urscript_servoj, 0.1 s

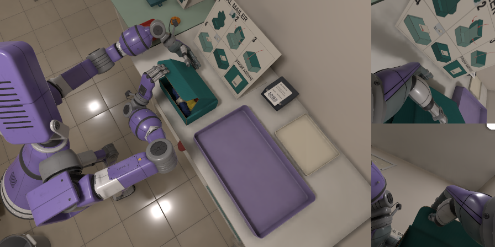R joints 126 11 -116 109 -41 -102 113, 572 89 240, 98 22 0, 1 0 100, 0, tips 16 42 123, 20 54 125, 3 53 125, -13 53 122. L joints 104 23 -39 48 85 -72 76, 730 100 132, 1 -98 -22, -64 -18 75, 96, tips 15 12 123, 21 -102 125, 4 -106 125, -12 -109 121. Torso joints 316. Base. Camera 391 -386 1004, 17 28 -95, 86 -52 0
servoj([2.2070, 0.1969, -2.0329, 1.9078, -0.7241, -1.7809, 1.9731]) # right
rq_move(255) # right
set_thumb([0.016, 0.042, 0.123]) # right
set_index([0.020, 0.054, 0.125]) # right
set_middle([0.003, 0.053, 0.125]) # right
set_ring([-0.013, 0.053, 0.122]) # right
servoj([1.8147, 0.4076, -0.6729, 0.8367, 1.4821, -1.2630, 1.3266]) # left
rq_move(0) # left
set_thumb([0.015, 0.012, 0.123]) # left
set_index([0.021, -0.102, 0.125]) # left
set_middle([0.004, -0.106, 0.125]) # left
set_ring([-0.012, -0.109, 0.121]) # left
set_torso([0.316])
set_base([0.000, 0.000, 0.0000])

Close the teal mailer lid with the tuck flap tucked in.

servoj([2.1199, 0.2113, -2.0099, 1.8715, -0.8087, -1.7496, 1.9541]) # right
set_thumb([0.020, 0.072, 0.106]) # right
set_index([0.020, 0.032, 0.115]) # right
set_middle([0.004, 0.042, 0.119]) # right
set_ring([-0.012, 0.046, 0.119]) # right
servoj([1.8171, 0.4051, -0.6742, 0.8302, 1.4816, -1.2653, 1.3294]) # left
set_thumb([0.016, 0.013, 0.123]) # left
set_index([0.021, -0.106, 0.124]) # left
set_middle([0.004, -0.107, 0.125]) # left
set_ring([-0.014, -0.107, 0.122]) # left
